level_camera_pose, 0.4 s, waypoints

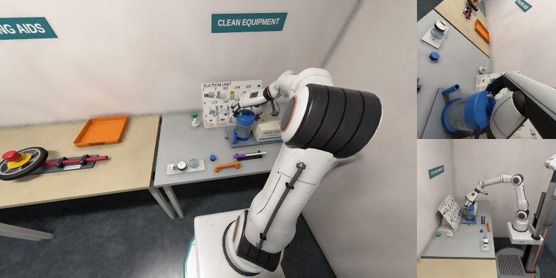R 220 510 652, 12 94 32, -93 -1 37, 99, tips 20 5 177, 33 126 178, 9 125 177, -14 61 79, -31 59 72. Base. Camera 691, 0 74 68, 100 0 0
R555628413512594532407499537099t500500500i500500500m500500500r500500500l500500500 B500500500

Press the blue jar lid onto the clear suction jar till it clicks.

R555630413512594531407500537084t505554493i498474498m500475496l501500500
